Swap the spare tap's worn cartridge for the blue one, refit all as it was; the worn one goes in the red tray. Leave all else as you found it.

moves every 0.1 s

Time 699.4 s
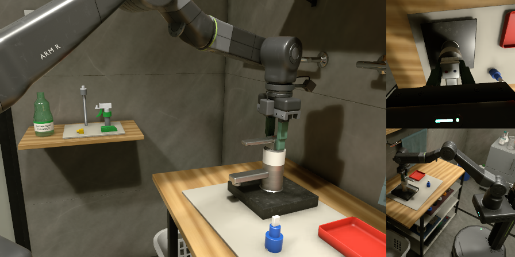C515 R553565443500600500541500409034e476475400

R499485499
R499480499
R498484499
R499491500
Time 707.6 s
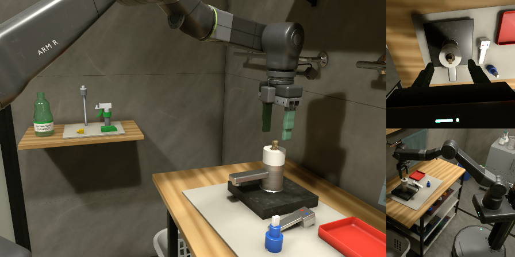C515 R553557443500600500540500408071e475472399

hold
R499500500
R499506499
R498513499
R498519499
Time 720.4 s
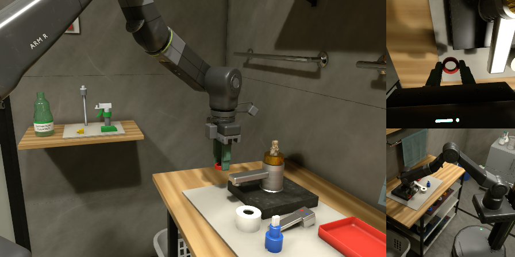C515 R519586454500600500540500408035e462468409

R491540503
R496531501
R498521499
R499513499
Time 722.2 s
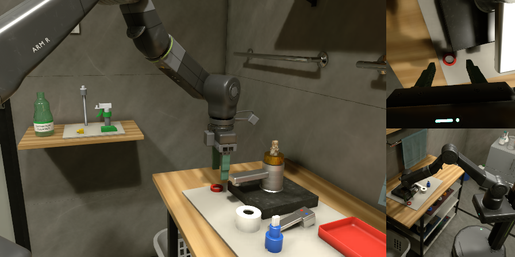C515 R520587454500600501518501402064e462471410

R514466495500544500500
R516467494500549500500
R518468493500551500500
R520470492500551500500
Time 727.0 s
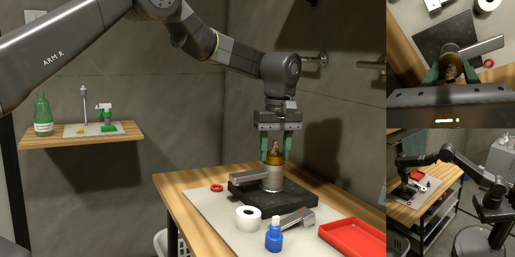C515 R553574443500600500401500488048e478479401

R499497500500445500500
R499496500500446500500
R498496500500446500500
R498496500500445500500
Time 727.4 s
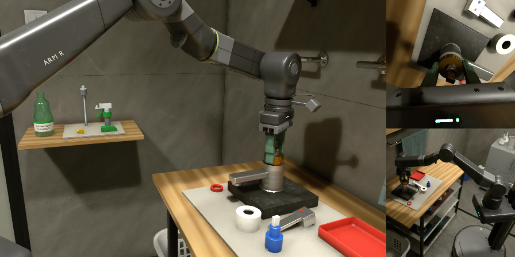C515 R553574443500600500442500419048e478479401

R498496499500445500500
R498496499500445500500
R498496499500445500500
R498496499500445500500
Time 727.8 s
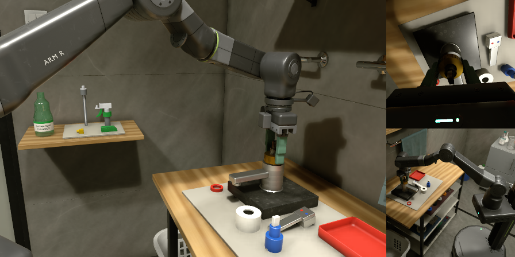C515 R553574443500600500531500405048e478478401

R498496499500445500500
R498496499500446500500
R498496499500446500500
R498496499500445500500
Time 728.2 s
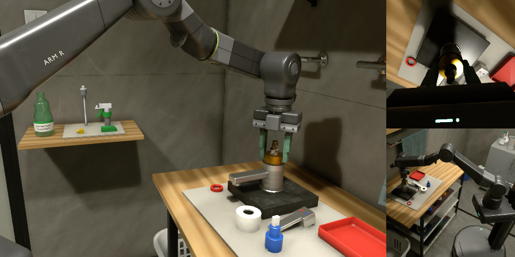C515 R553574443500600500586500450048e478478401

R498496499500445500500
R498496498500445500500
R499496498500445500500
R499496498500446500500
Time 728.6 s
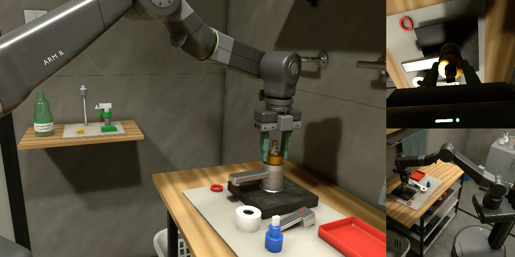C515 R553574443500600500592500540048e478478401

R499496498500446500500
R499496499500445500500
R499496499500445500500
R499496499500445499500
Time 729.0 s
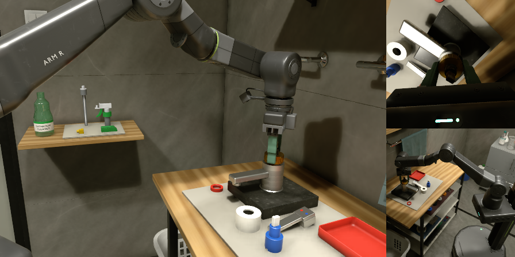C515 R552574443499600500532500595048e478479401

R499496499500445499500
R499496499500446499500
R499496499500449500500
R499496499500468500500
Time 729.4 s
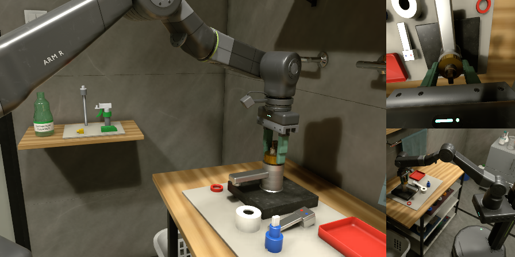C515 R552574443499600500458500591048e478478401

hold
hold
hold
R499499499
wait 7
R499499500500500500510
hold
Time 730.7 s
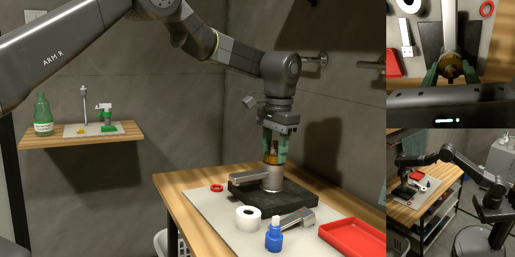C515 R552574443499600500455500589048e478479401

hold
hold
hold
hold
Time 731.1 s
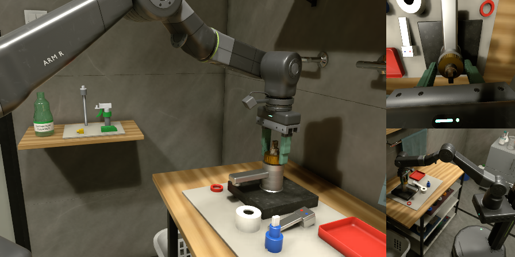C515 R553573443499600500455500589058e478479401

R498499499500505500500
R498498499500525500500
R499497499500545499500
R499497500500553499500
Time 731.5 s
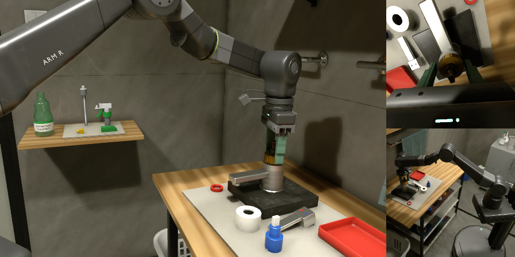C515 R553573443500600500489500599058e478478401

R499498500500554500500
R499499500500554500500
R499500499500555500500
R498499500500555500500
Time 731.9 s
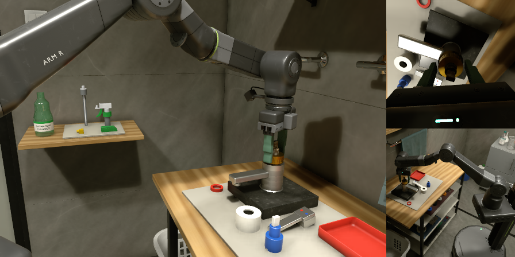C515 R553573443500600500573500568058e478479401

R499499500500555500500
R499499500500555500500
R499499499500554500500
R498499499500554500500
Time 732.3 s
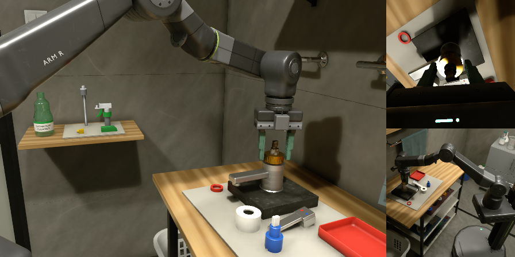C515 R553573443500600500600500492058e478479401

R498499499500555500500
R499499500500555500500
R499499500500555500500
R499499500500554500500
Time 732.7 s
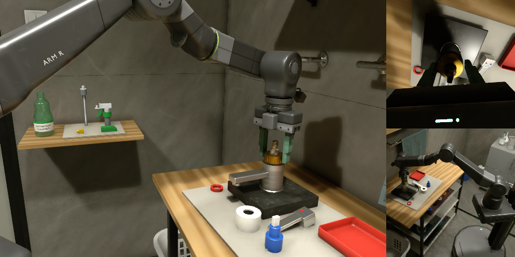C515 R553573443500600500560500420058e478479401

R499499499500554499500
R499499499500555499500
R498499500501555500500
R498499500501555500500
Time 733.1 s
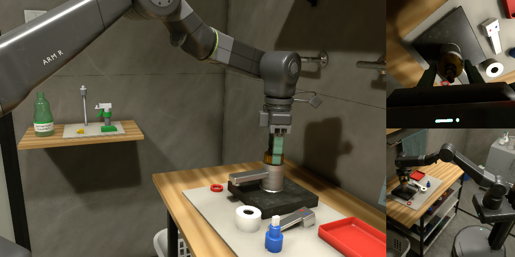C515 R553573443500600500482500402058e478478401

R499499499500555500500
R499499500500554500500
R499499500500554500500
R499499500500555500500
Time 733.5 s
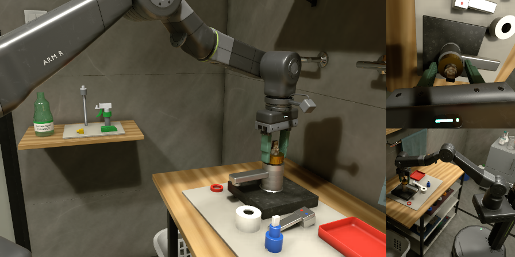C515 R553573443500600500415500447058e478479401

R499499499500555500500
R498499499500554500500
R498499499500554500500
R499499500500555499500
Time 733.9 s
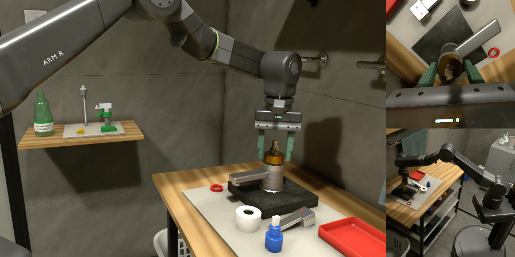C515 R553573443500600500404500527058e478479401

R499500500500550499500
R499499500500529500500
R499499499500509500500
hold
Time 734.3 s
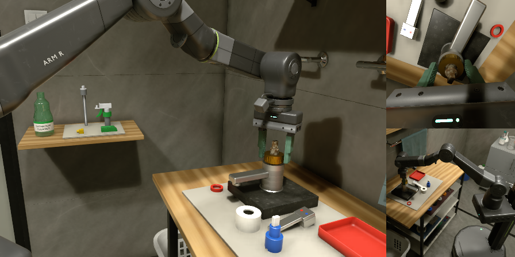C515 R553574443500600499420500560058e478479401

R498499500500500500460
R498498500500500500460
R499499500500500500460
R499499499500500500460
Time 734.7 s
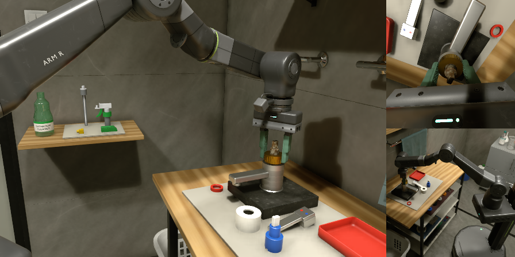C515 R553574443500600499420500560048e478479401

R499499500500495500490
R499498500500475500490
R499498500500455500490
R499498500500446500500
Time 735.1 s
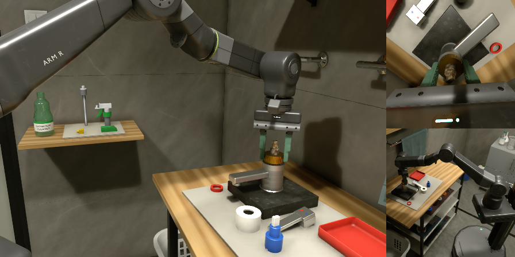C515 R553574443500600499402500518047e478479401

R499497500500445500500
R499497500500445500500
R499497500500445500500
R499496499500445500500
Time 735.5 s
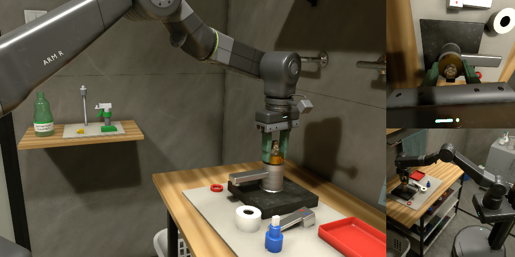C515 R553574443500600500421500439047e478479401

R499496499500446500500
R498496499500446500500
R498496499500445500500
R498496499500445500500
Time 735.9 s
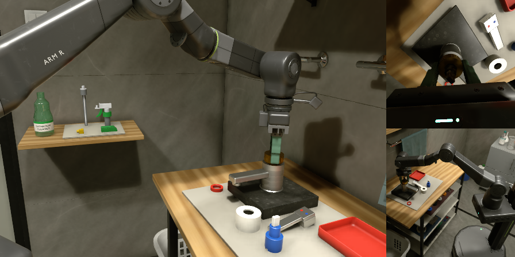C515 R553573443500600500492500400047e478478401

R498496499500445500500
R498496499500445500500
R498496499500445500500
R498496499500446500500
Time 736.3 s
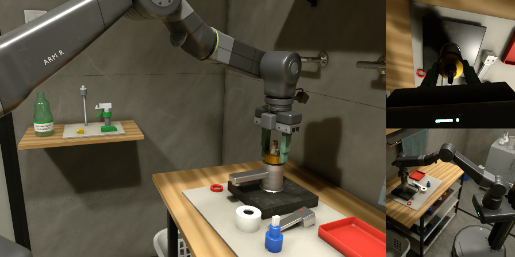C515 R553573443500600500568500427047e478478401

R498496499500446500500
R498496499500445500500
R498496499500445500500
R499496498500445500500
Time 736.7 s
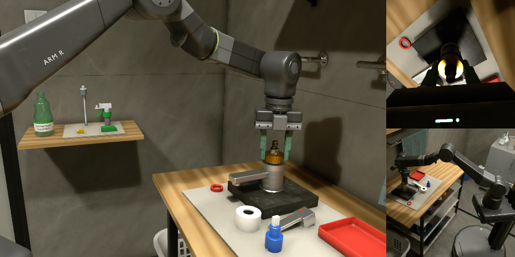C515 R553573443500600500600500501047e478478401

R499496498500445500500
R499496498500445499500
R499496499500445499500
R499496499500446499500
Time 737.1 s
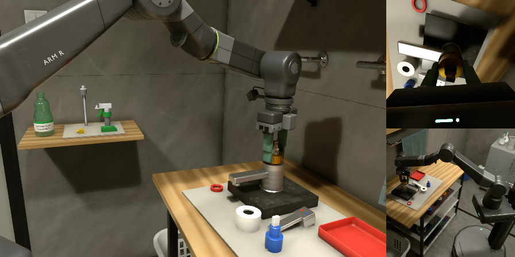C515 R553573443499600500566500575047e478478401

R499496499500446499500
R499496499500445499500
R499496499500445499500
R499496499500445499500
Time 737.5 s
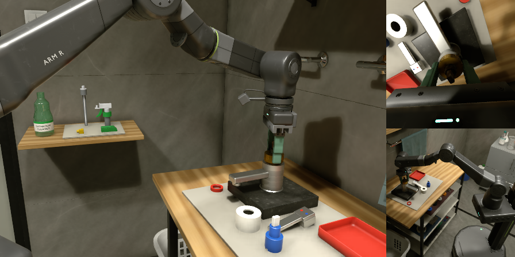C515 R552573443499600500489500599047e478478401

R499496499500450499500
R499496499500471500500
R499496499500491500500
hold
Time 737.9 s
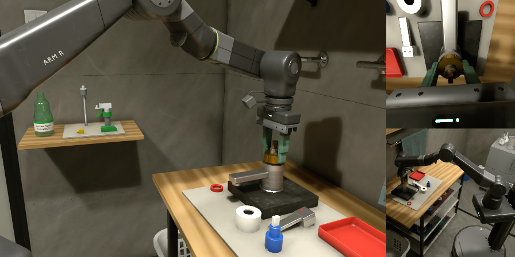C515 R553573443499600500454500589047e478478401

hold
R499499499
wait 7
R499499500500500500511
hold
hold
hold
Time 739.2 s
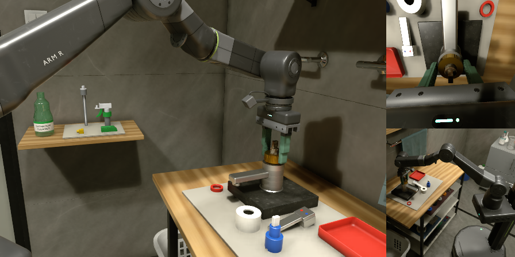C515 R553573443499600500454500589054e478479401

hold
R498500499
R498500499500501500500
R499498500500516499500
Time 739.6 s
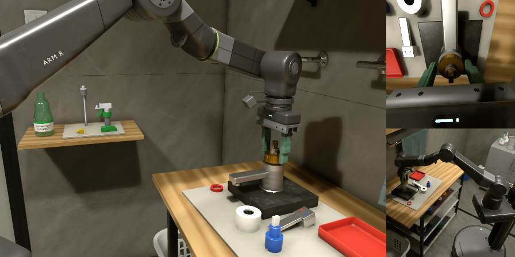C515 R553573443500600500458500591058e478479401

R499497500500538499500
R498497499500551500500
R498498499501555500500
R499499500501555500500
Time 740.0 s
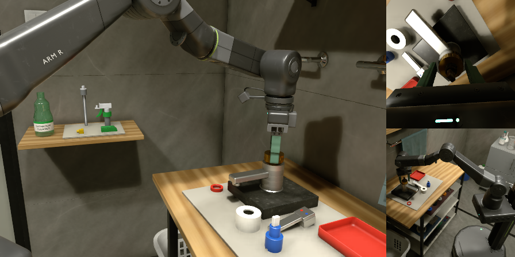C515 R553573443500600500522500598058e478478401

R499499500500555500500
R499499500500555500500
R499499500500554500500
R499499499500554500500
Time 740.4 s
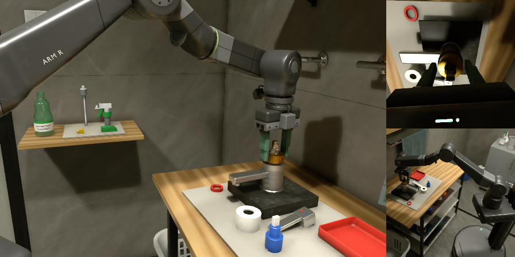C515 R553573443500600500592500540058e478478401

R498499499500555500500
R498499499500555500500
R499499500500554500500
R499499500500554500500
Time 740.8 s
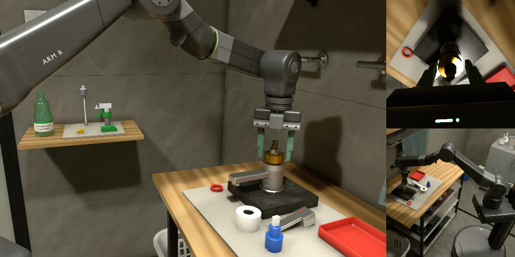C515 R553573443500600500595500469058e478478401

R499499500500555500500
R499499499501555500500
R499500499501555500500
R498499499500555500500
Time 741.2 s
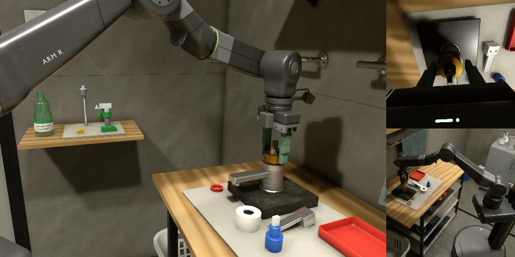C515 R553573443500600500531500405058e478478401

R498499500500554500500
R499499500500554500500
R499499500500555500500
R499499500500555500500
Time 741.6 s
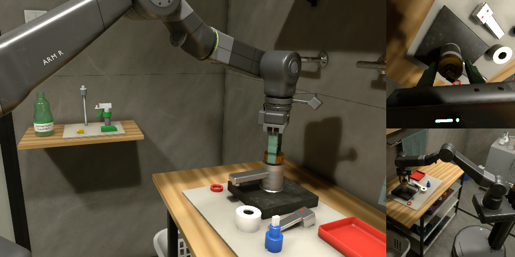C515 R553573443500600500451500413058e478478401

R499499500500555500500
R499499499500555500500
R498499499501554500500
R498499499501554499500
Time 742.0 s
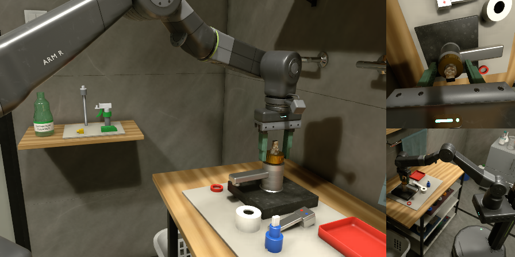C515 R553573443500600500403500478058e478478401

R499499500500555500500
R499499500500555500500
R499500500500554500500
R498499500500538500500
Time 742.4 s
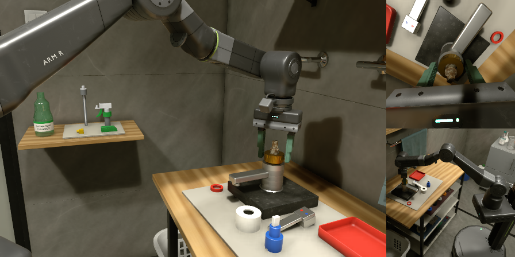C515 R553573443500600500416500554058e478479401

R499499499500516500500
R499499499
R499499499500500500460
R498499500500499500460
R498499500500499500460
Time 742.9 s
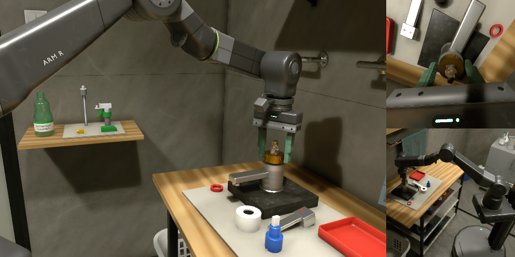C515 R553573443500600500420500560058e478479401

hold
hold
R499498500500500499490
R499498500500500499490
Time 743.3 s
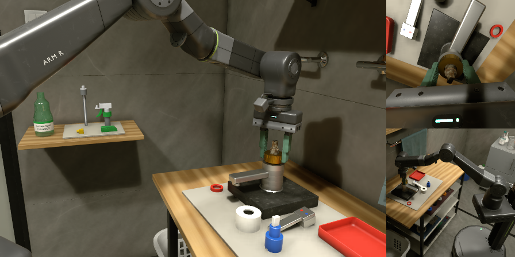C515 R553573443500600500420500560048e478479401

R499498500500484500490
R499498499500461500500
R499497500500448499500
R499497500500446499500
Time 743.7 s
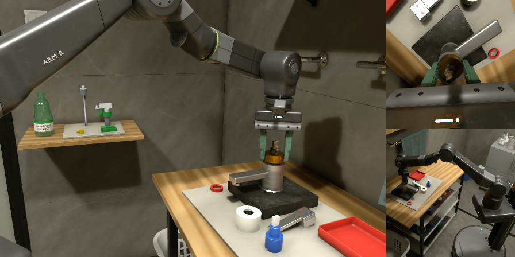C515 R553573443500600500400500505048e478478401

R499497500500446500500
R499496500500445500500
R499496500500445499500
R499496500500445499500
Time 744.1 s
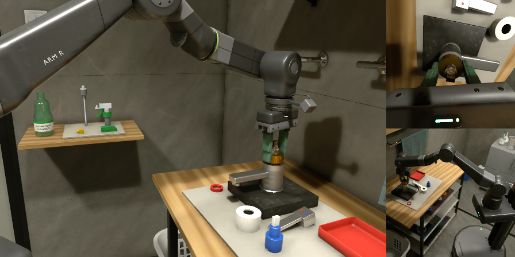C515 R553573443500600500429500430048e478478401

R498496500500445500500
R498496499500445500500
R498496499500445500500
R498496499500446500500
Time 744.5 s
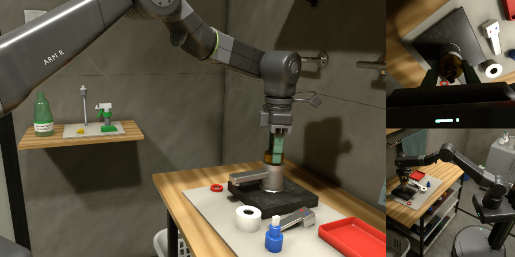C515 R553573443500600500505500400048e478478401

R498496499500446500500
R498496499500445500500
R498496499500445500500
R498496499500445500500
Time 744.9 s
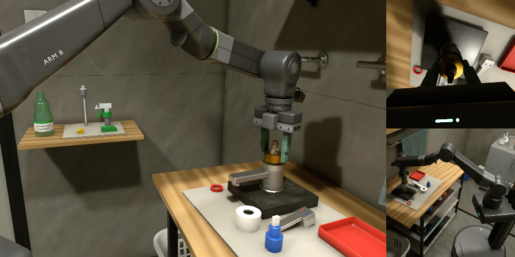C515 R553573443500600500577500436048e478478401

R498496499500445500500
R498496499500446500500
R498496499500446500500
R499496498500445500500
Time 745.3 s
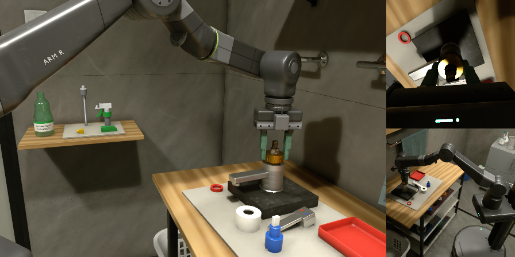C515 R553573443500600500599500514048e478478401

R499496498500445500500
R499496498500445500500
R499496499500445500500
R499496499500446500500
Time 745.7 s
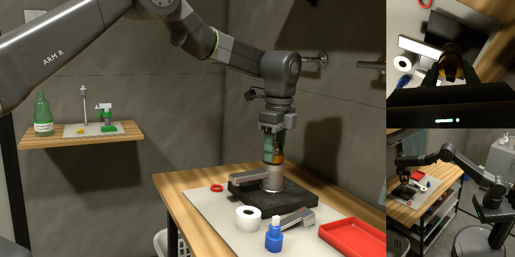C515 R553573443499600500556500583048e478478401

R499496499500446499500
R499496499500445499500
R499496499500445500500
R499496499500446500500
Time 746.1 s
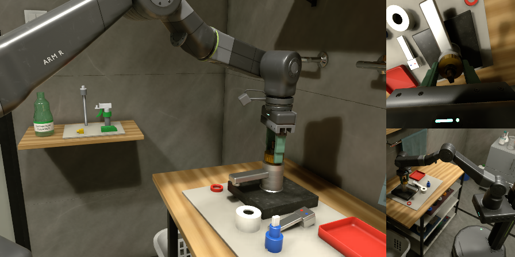C515 R552573443499600500487500599048e478478401

R499496499500462499500
R499496499500484499500
hold
hold
R499499499500500500500
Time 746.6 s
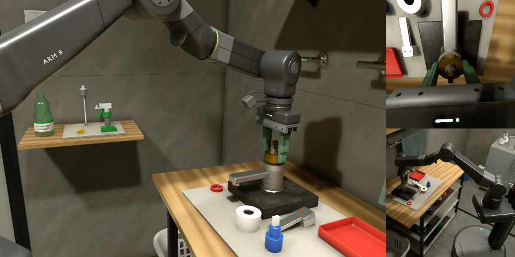C515 R552573443500600500454500589048e478478401

hold
hold
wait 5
R499499500500500500510
hold
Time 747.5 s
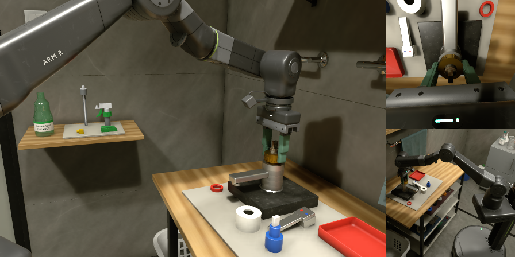C515 R553573443500600500454500589048e478478401

hold
hold
R498500499500501500500
R498499499500519500500
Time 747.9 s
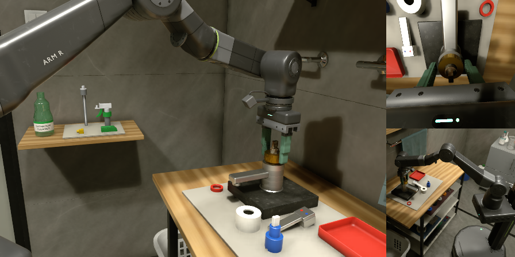C515 R553573443500600500458500591058e478478401

R499497499500541500500
R499497500500552500500
R499498500500554500500
R498500500500554500500
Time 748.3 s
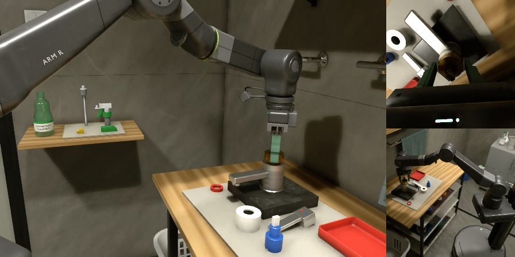C515 R553572443500600500534500594058e478478401

R498500499500554500500
R499499499500554500500
R499499500500555500500
R499500500500555500500
